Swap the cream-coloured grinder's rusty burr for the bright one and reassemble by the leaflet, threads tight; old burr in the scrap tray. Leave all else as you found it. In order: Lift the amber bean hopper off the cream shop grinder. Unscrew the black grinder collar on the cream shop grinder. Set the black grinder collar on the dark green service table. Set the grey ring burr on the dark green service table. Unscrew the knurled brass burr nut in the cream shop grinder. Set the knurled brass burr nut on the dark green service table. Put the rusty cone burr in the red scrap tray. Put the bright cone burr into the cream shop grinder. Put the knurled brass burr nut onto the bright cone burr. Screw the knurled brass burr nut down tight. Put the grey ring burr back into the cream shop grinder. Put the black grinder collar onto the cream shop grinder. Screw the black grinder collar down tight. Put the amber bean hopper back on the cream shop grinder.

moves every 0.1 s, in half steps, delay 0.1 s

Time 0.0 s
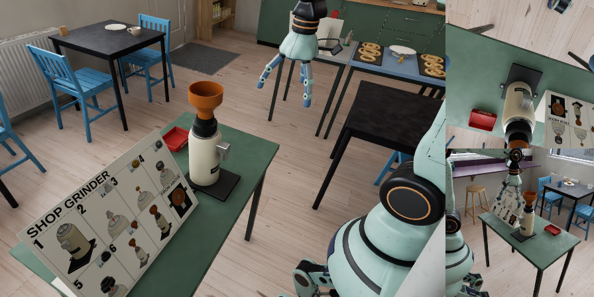C541 R549584414499600500438500422142t500418647i571541647m429541647e608514350

hold
E510508
E531527
E552546
E559551
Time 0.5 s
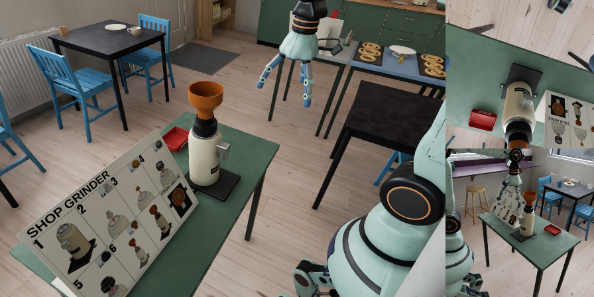C541 R549584414499600500438500422142t500418647i571541647m429541647e608514350

E544538
hold
hold
hold
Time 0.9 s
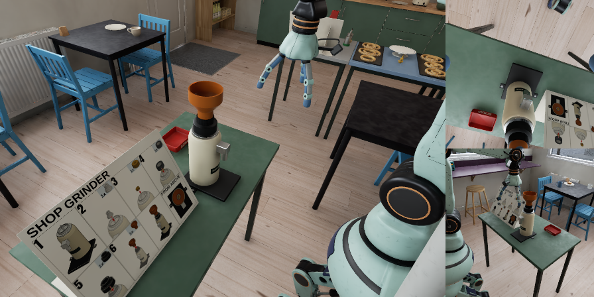C541 R549584414499600500438499422142t500418647i571541647m429541647e608514350

hold
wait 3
B504497504
B512490511
B520482519
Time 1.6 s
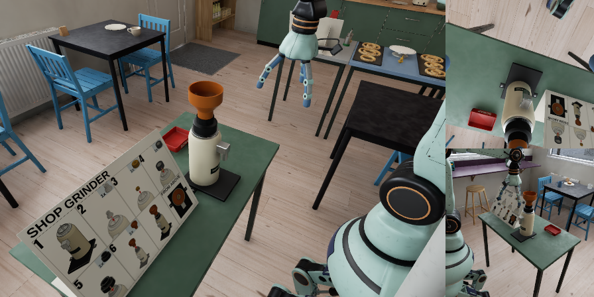C541 R549584414499600500438500421142t500418647i571541647m429541647e608514350

B528476525
B533472530
B537470534
B537469535
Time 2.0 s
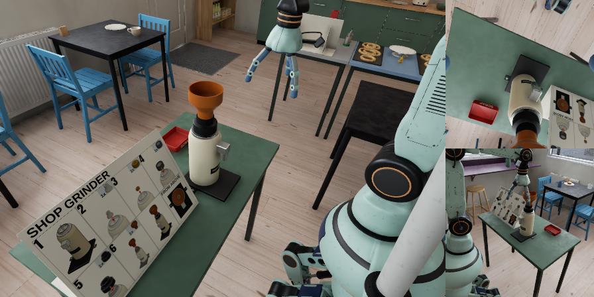C541 R540584426499600500445500417142t500418647i571541647m429541647e605514365

B536470533
B532474529
B526479524
B518485517
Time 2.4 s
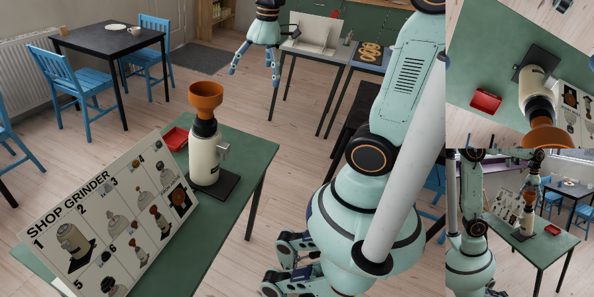C541 R529585439499600500453499412142t500418647i571541647m429541647e599514384

B509492509
hold
hold
hold
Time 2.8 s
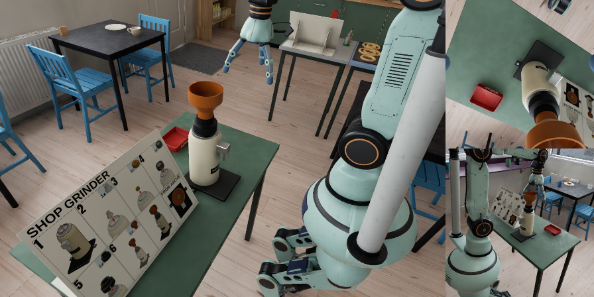C541 R526585441499600500455499411142t500418647i571541647m429541647e596514391

hold
hold
hold
hold
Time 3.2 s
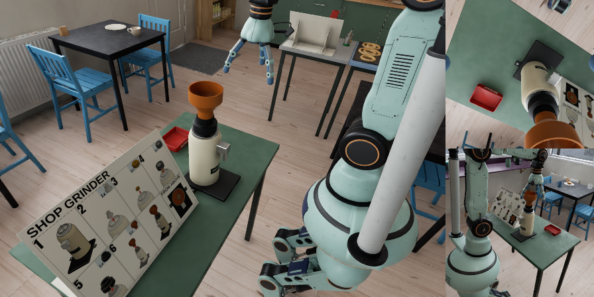C541 R526585441499600500455499411142t500418647i571541647m429541647e597514390

R462498496500472500500t500505500i496498500m504498500
R422498493500446497500
R396498490500436497500t500504500i496498500m504498500
R387496489500434500500t500511503i485491504m515491504
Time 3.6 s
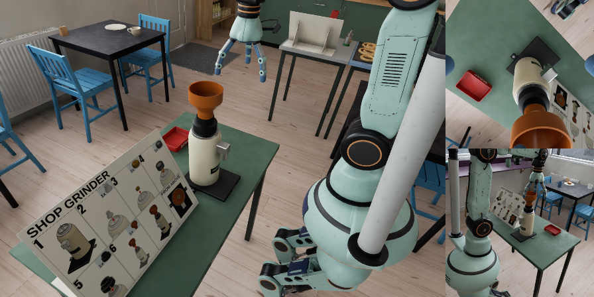C541 R515584440501600500480500402139t500423647i567539647m433539647e591515394

R385496486498434501500t500501500i499499500m501499500
R386496488498436501500t500511502i484491503m516491503
R394496489500436503500t500495498i506504497m494504497
R414498492500440503500
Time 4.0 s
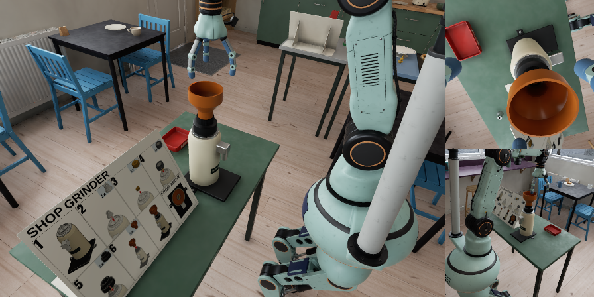C541 R491583437501600500529500404116t500431649i556532650m444532650e572521403

R452498496500462503500t500493498
R484500499
Ri502501500m498501500
hold
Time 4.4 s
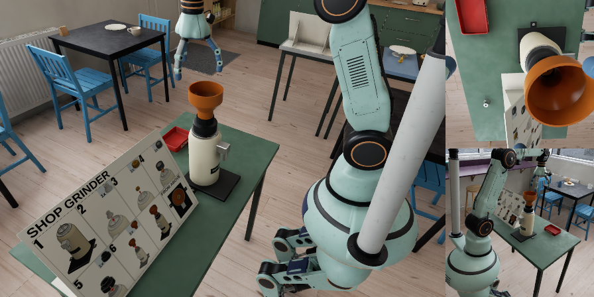C541 R481583436500600500550500414135t500424647i565538646m435538646e562525405

R500500500
B501503500
B502509500
B504515500
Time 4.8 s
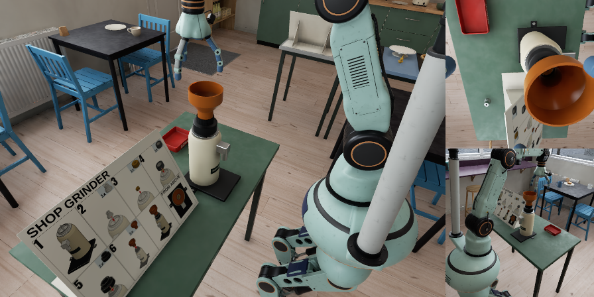C541 R481583436500600500550500413137t500424647i566538647m434538647e562525405

B506520500
B508525500
B509529500
B510532500
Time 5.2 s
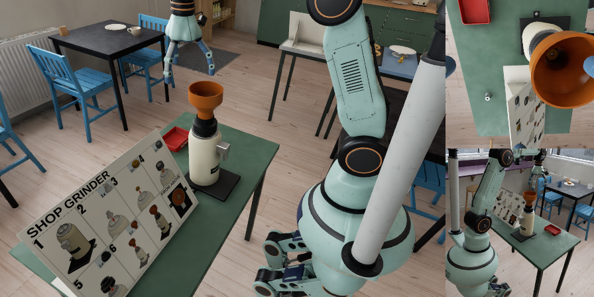C541 R474583429500600500550500413136t500424647i566538647m434538647e557525399

B510534500
B511536500
B511536500
B510534500
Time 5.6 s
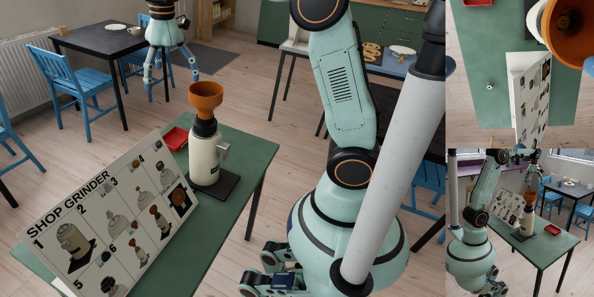C541 R463583417500600500550500413136t500424647i566538647m434538647e546525388

B509531500
B509529500
B508525501
B506520501
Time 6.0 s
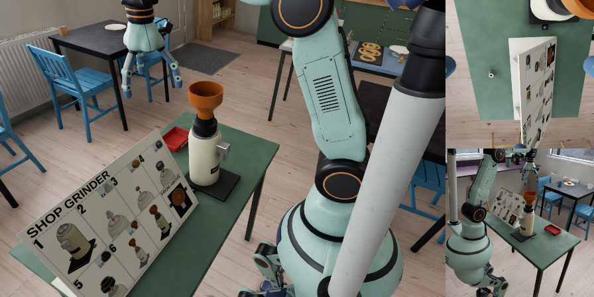C541 R454583407500600500550500413136t500424647i566538647m434538647e536525377

B504515500
B503509499
hold
hold
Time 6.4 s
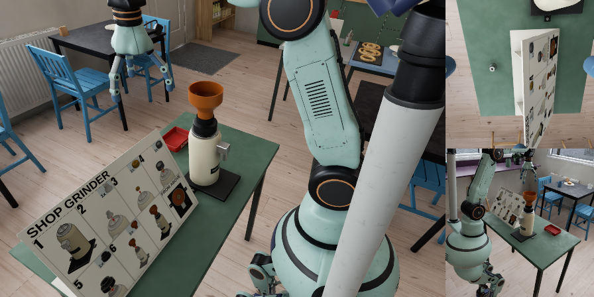C541 R449583402500600500550500413136t500424647i566538647m434538647e531525372

hold
hold
hold
hold
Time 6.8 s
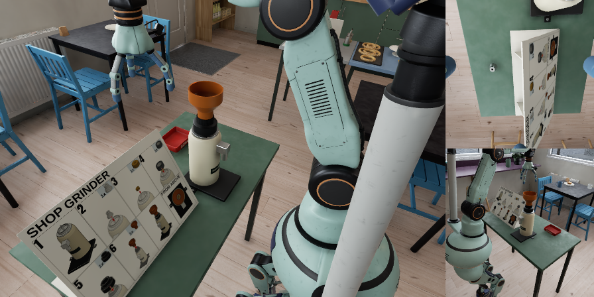C541 R450583403500600500550500413136t500424647i566538647m434538647e531525372

hold
R504500502500506500500
R516500508500542500500
R532500516500580500500
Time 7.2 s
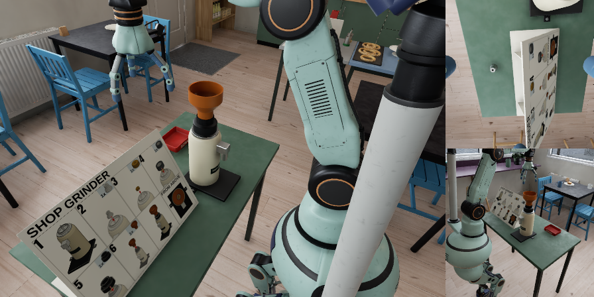C541 R450583403500600500545500411136t500424647i566538647m434538647e531525372

R552498526500598500500
R567498533500600500500
R575498537502602499500
R576500538502600499500
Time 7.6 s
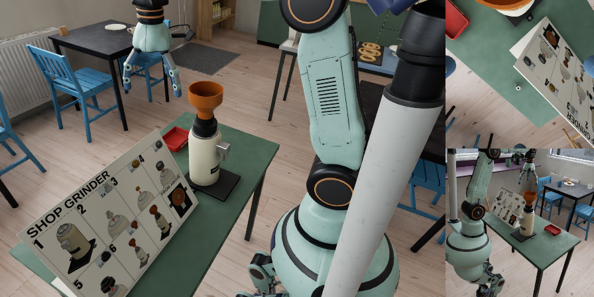C541 R462583409500600500473500404136t500424647i566538647m434538647e539521371

R577500540500600500500
R579500539500600500500
R579500539502600499500
R572504536500600497500
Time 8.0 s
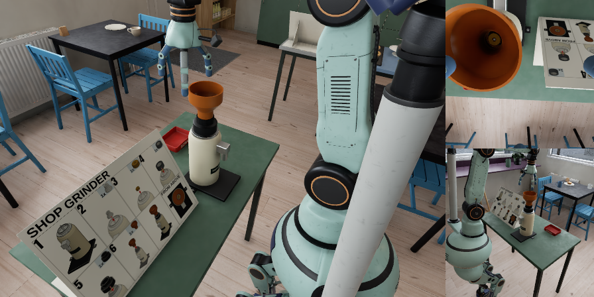C541 R479583418499600500414499449136t500424647i566538647m434538647e549518368

R557514530500600497500
R544526522502600499500
R527532513502600499500
R512530506502592499500
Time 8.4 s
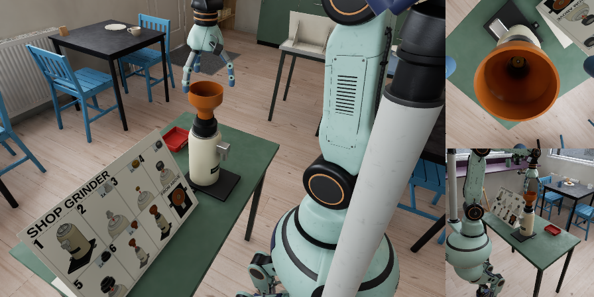C541 R491587424499600500403500523136t500424647i566538647m434538647e554516365

R502518503502558499500
R500506500
R499500498500502500500
hold
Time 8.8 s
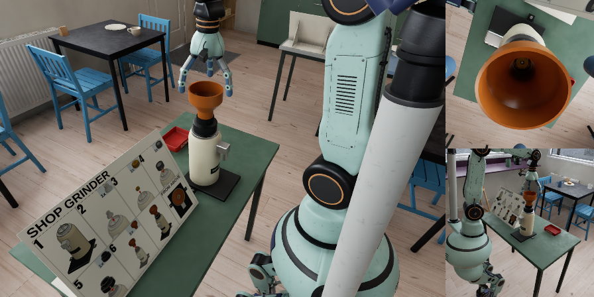C541 R492590424500600500417500556136t500424647i566538647m434538647e554516365

R500504500t500507500i495497500m505497500
R497518500t500513500i490494500m510494500
R494530499t500512500i490494500m510494500
R497528500t500507500i491494500m509494500
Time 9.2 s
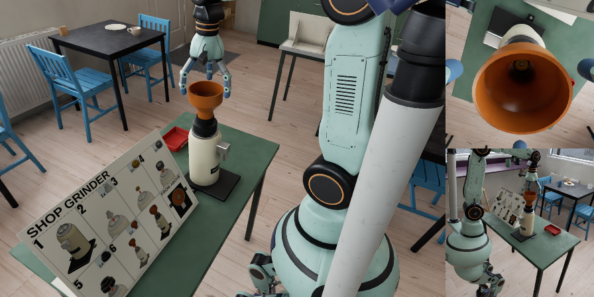C541 R491593424500600500417500555119t500433647i559534647m441534647e554516366

R500518500t500504500i490494500m510494500
R500510500t500503500i490494500m510494500
Rt500505500i500501500m504498500
Rt500507500i502502500m499501500
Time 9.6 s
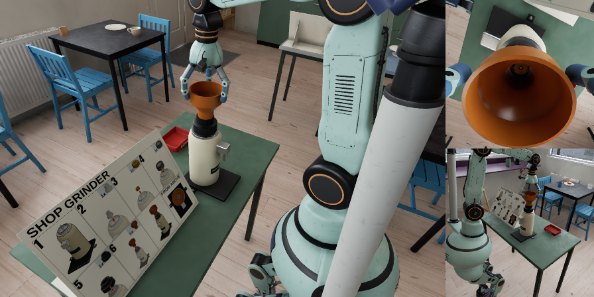C541 R491596424500600500417500555101t500440647i550528647m450528647e553517366

Rt500500501i495498500m505498500
Rt500508501i482489499m517490499
Rt500517499i471483496m529483495
R500498500t500522498i469483495m531482494
